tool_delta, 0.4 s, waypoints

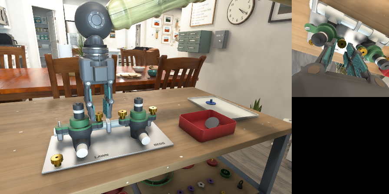R -125 185 428, 0 100 0, 88 0 47, 31. Camera 1105, 1 31 95, 100 -4 0

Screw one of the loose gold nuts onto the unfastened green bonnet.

R505511500500500400500
